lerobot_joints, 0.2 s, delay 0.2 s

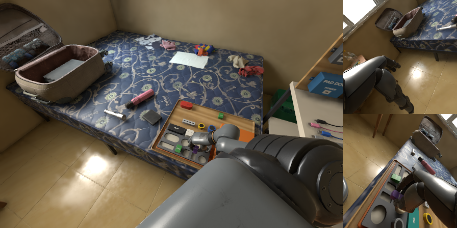R joints -57 55 -1 135 38 -29 -4, 274 -340 74, 0 -1 -100, 91 41 -1, 17, tips 16 30 123, 25 63 125, 6 63 125, -13 42 57. L joints -19 51 33 136 59 -85 14, 419 439 334, 0 0 -100, -100 0 0, 96, tips 17 13 122, 29 -106 123, 6 -107 125, -18 -107 121. Torso joints 473. Base. Head -38 50. Camera 111 -47 723, 51 -40 -76, -62 -79 0
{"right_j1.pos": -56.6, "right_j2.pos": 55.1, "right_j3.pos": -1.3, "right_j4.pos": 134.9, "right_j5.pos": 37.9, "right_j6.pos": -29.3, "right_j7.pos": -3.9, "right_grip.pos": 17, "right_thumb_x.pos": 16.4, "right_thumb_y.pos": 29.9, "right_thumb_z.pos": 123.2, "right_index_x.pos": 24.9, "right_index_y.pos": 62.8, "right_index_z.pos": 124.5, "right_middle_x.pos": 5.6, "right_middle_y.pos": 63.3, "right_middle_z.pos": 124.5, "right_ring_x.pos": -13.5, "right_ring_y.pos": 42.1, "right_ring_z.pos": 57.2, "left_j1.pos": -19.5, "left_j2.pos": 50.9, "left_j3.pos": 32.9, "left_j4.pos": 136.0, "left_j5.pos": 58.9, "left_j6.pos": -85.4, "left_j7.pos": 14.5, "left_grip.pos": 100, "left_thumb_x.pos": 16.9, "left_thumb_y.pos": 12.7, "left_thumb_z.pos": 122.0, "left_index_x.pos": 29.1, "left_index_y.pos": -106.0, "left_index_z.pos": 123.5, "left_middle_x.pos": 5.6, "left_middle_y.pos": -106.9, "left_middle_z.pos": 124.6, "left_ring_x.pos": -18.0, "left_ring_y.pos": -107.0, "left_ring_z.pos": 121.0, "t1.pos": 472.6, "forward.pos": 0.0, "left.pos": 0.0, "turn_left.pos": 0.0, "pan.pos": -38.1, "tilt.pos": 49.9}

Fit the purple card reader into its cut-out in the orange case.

{"right_j1.pos": -54.7, "right_j2.pos": 56.9, "right_j3.pos": -6.5, "right_j4.pos": 132.6, "right_j5.pos": 38.8, "right_j6.pos": -26.1, "right_j7.pos": -8.0, "right_grip.pos": 2, "right_thumb_x.pos": 18.8, "right_thumb_y.pos": 46.7, "right_thumb_z.pos": 118.0, "right_index_x.pos": 24.0, "right_index_y.pos": 53.5, "right_index_z.pos": 122.0, "right_middle_x.pos": 5.6, "right_middle_y.pos": 54.8, "right_middle_z.pos": 121.3, "right_ring_x.pos": -13.3, "right_ring_y.pos": 41.8, "right_ring_z.pos": 57.4, "left_j1.pos": -19.5, "left_j2.pos": 50.9, "left_j3.pos": 32.9, "left_j4.pos": 135.9, "left_j5.pos": 58.9, "left_j6.pos": -85.4, "left_j7.pos": 14.4, "left_grip.pos": 100, "left_thumb_x.pos": 16.9, "left_thumb_y.pos": 12.6, "left_thumb_z.pos": 122.0, "left_index_x.pos": 29.1, "left_index_y.pos": -106.0, "left_index_z.pos": 123.5, "left_middle_x.pos": 5.6, "left_middle_y.pos": -106.9, "left_middle_z.pos": 124.6, "left_ring_x.pos": -18.0, "left_ring_y.pos": -107.0, "left_ring_z.pos": 121.0, "t1.pos": 472.7, "forward.pos": 0.0, "left.pos": -0.1, "turn_left.pos": 0.0, "pan.pos": -38.0, "tilt.pos": 49.9}
